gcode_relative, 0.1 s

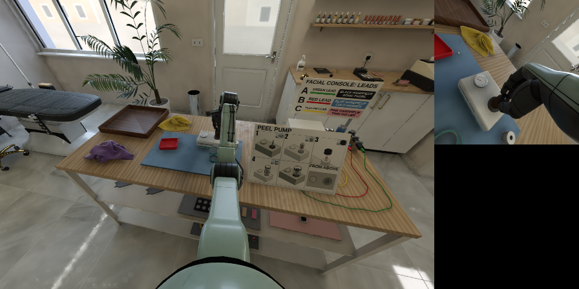R 875 32 145, 0 -1 -100, 95 31 -1, 19, tips 19 36 148, 31 74 150, 8 74 149, -14 51 68. Camera 114 3 691, 75 3 -66, 4 -100 0

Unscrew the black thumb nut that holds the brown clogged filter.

G91 G1 X0.0 Y0.0 Z0.0 A0.4 B0.0 C5.7 S3.9
